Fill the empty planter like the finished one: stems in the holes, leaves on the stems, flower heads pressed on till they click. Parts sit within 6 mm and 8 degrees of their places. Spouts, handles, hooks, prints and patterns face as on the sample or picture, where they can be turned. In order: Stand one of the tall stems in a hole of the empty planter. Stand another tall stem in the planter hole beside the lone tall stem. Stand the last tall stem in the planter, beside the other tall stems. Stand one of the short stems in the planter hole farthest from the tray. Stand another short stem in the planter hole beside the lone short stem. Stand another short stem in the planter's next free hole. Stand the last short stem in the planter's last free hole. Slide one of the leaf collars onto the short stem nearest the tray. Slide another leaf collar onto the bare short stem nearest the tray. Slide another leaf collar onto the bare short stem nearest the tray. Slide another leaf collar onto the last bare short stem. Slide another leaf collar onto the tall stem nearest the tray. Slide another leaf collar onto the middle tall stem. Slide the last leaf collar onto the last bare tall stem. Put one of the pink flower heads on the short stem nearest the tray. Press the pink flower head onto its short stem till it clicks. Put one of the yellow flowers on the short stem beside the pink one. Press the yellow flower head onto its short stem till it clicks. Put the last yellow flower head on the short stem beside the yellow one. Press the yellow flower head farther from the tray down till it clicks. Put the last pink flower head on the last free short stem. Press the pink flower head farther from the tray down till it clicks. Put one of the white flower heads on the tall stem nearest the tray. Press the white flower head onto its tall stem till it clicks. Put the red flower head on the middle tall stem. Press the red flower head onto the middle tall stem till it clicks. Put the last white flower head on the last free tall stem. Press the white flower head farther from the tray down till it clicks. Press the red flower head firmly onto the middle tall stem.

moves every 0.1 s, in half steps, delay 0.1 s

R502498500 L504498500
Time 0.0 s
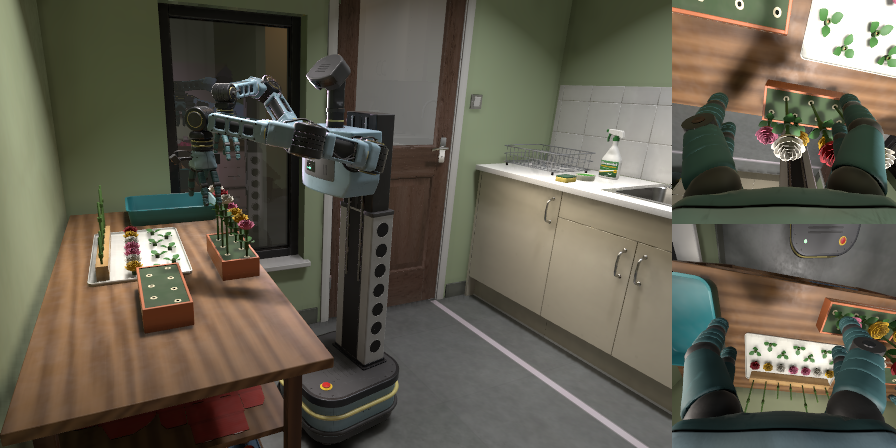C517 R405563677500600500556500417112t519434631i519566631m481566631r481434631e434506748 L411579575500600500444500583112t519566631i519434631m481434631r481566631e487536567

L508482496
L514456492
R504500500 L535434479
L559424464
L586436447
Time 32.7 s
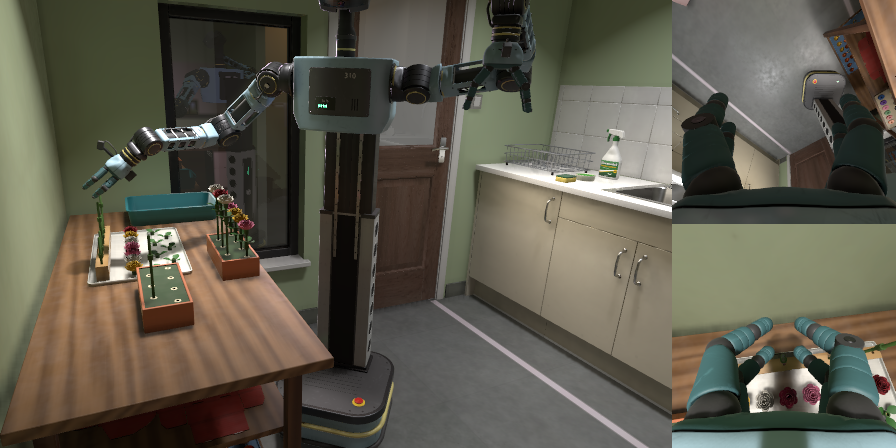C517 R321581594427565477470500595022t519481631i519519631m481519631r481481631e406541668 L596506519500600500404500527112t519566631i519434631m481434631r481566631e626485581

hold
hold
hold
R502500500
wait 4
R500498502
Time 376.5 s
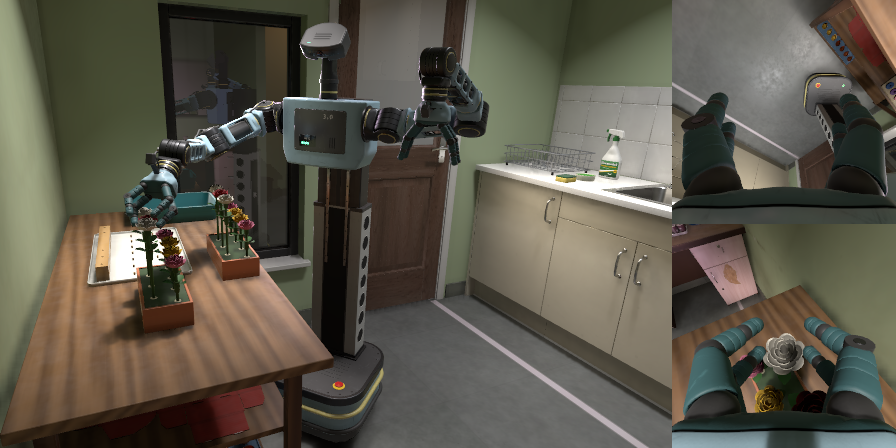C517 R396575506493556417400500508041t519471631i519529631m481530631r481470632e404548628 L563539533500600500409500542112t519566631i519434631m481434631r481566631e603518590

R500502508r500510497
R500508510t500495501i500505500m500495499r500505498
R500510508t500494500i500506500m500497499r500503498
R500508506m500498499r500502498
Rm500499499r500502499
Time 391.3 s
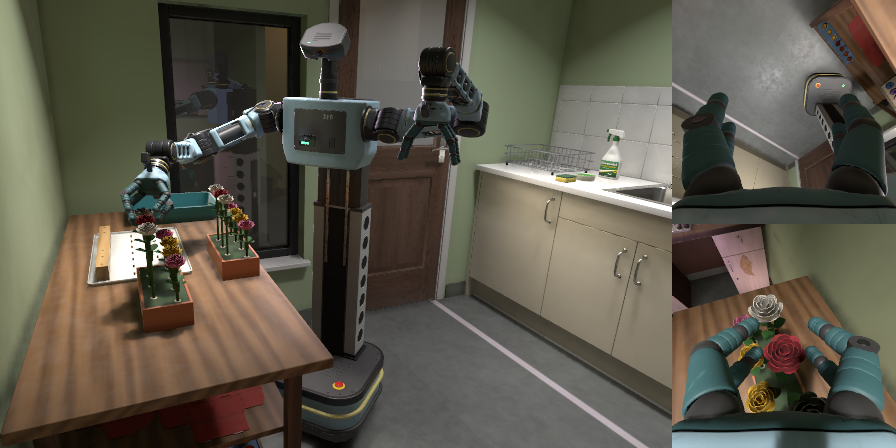C517 R388577523506556417400500493049t519467631i519533631m481533631r481467631e390554646 L563539533500600500409500542112t519566631i519434631m481434631r481566631e602518590

R500456504
R500470504
hold
R500494502
hold
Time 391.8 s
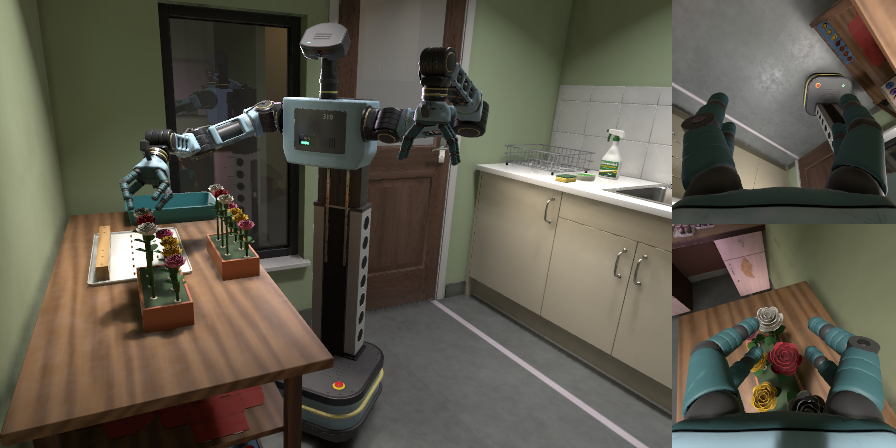C517 R388570524506556417400500493049t519467631i519533631m481533631r481467631e389550645 L563539533500600500409500542112t519566631i519434631m481434631r481566631e603518590

hold
R499488534
R498478568t500494500i500506500m500506500r500494500
R497466602t500482500i500518500m500518500r500482500
R496460620500502500500
R496456626
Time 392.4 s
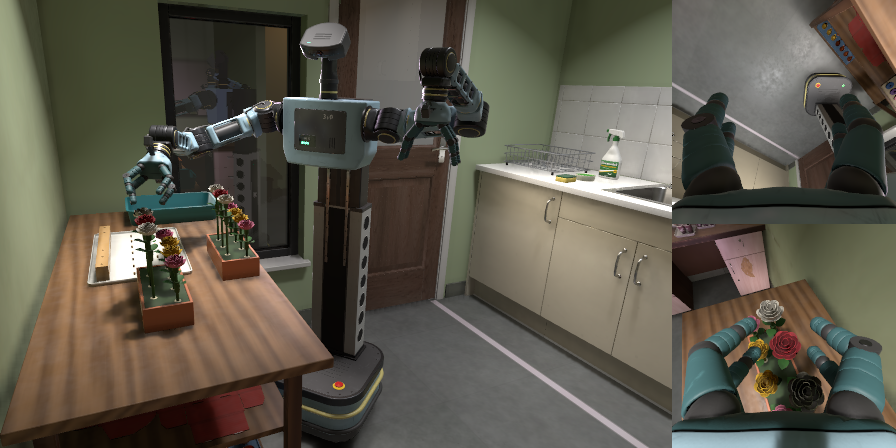C517 R388567532506555417400500493061t519461631i519538631m481538631r481462631e384551654 L563539533500600500409500542112t519566631i519434631m481434631r481566631e603518590

R498456626502502500500t500496500e461466613
R498458622502502500500r500498500
R499460614
R499466596
R500476572
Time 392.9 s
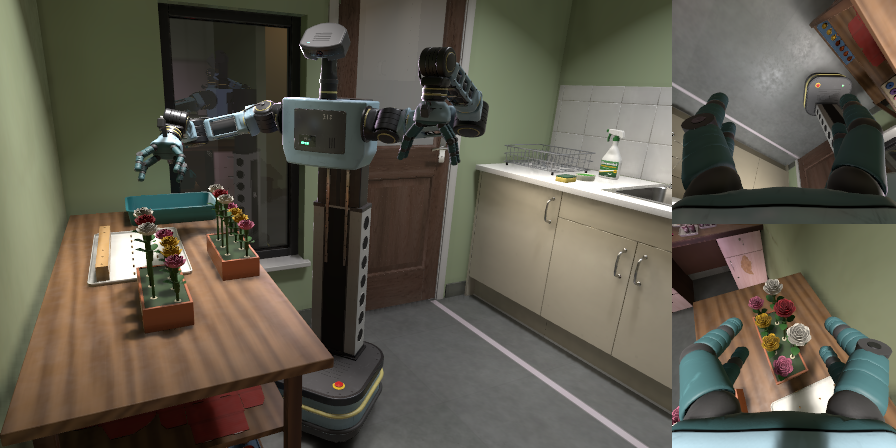C517 R387558558503555417400499496085t519449631i519550631m481550631r481449631e376544678 L563539534500600500409500542112t519566631i519434631m481434631r481566631e602518590

R499486544
R499494520
hold
hold
hold
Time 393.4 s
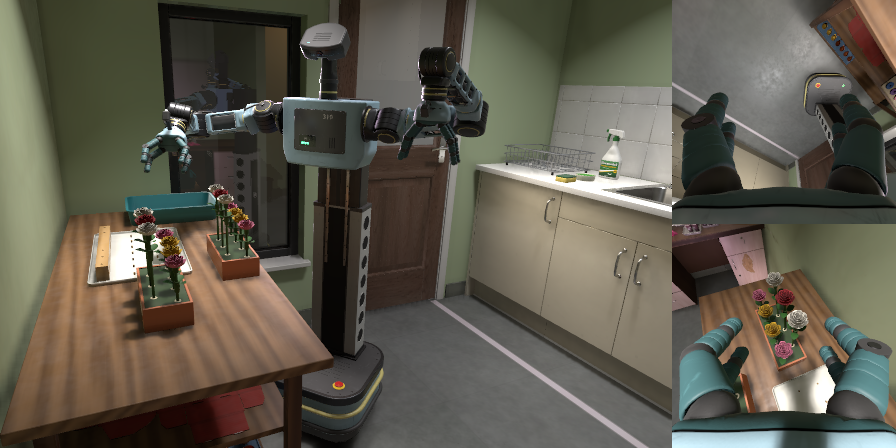C517 R387555567504556417400500495085t519449631i519550631m481550631r481449631e375540688 L563539534500600500409500542112t519566631i519434631m481434631r481566631e602518589

hold
hold
hold
hold
hold
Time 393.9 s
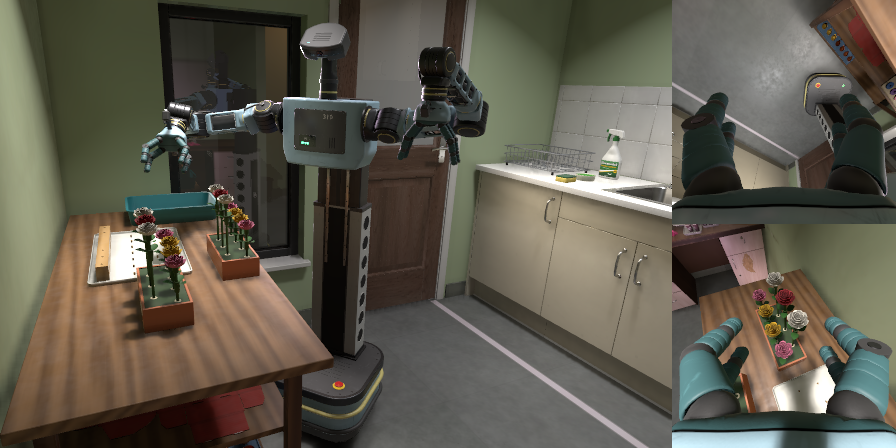C517 R387555567504556417400500495085t519449631i519550631m481550631r481449631e375540688 L563539534500600500409500542112t519566631i519434631m481434631r481566631e602518590

hold
hold
hold
hold
hold
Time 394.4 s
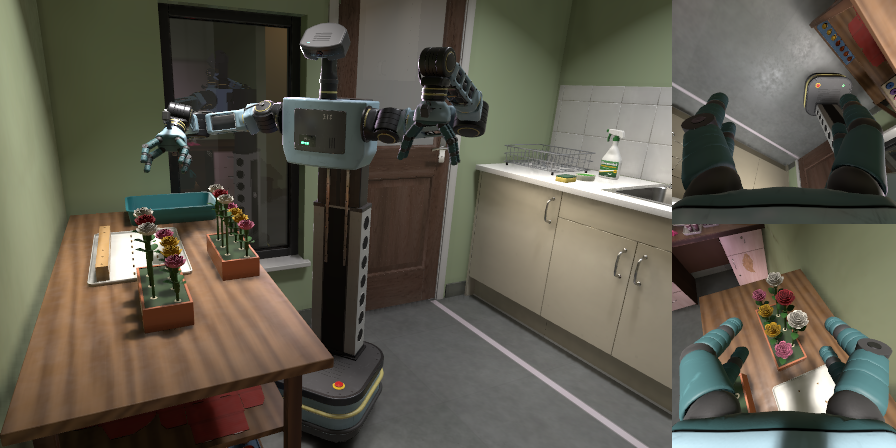C517 R386555567504556417400500495085t519449631i519550631m481550631r481449631e375540688 L563539533500600500409500542112t519566631i519434631m481434631r481566631e602518590

done
